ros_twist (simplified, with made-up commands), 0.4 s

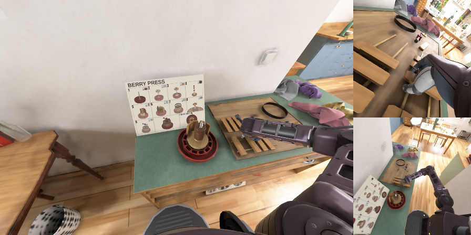R 417 -473 825, 19 -1 -98, 1 -100 1, 22, tips 13 15 104, 13 64 105, 6 36 62, -9 34 56, -18 33 50. Base. Camera 128 -18 1381, 67 -13 -74, -19 -98 0

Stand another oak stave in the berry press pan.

twist: {linear: {x: 0.000, y: 0.000, z: 0.000}, angular: {x: 0.00, y: 0.00, z: 0.00}}
gripper: {position: 0.011}
thumb: {thumb_x: 0.000, thumb_y: 0.012, thumb_z: 0.000}
index: {index_x: 0.000, index_y: -0.016, index_z: 0.000}
middle: {middle_x: 0.000, middle_y: 0.000, middle_z: 0.000}
ring: {ring_x: 0.000, ring_y: 0.000, ring_z: 0.000}
little: {little_x: 0.000, little_y: 0.000, little_z: 0.000}
cmd_vel: {linear: {x: 0.000, y: 0.000}, angular: {z: 0.000}}
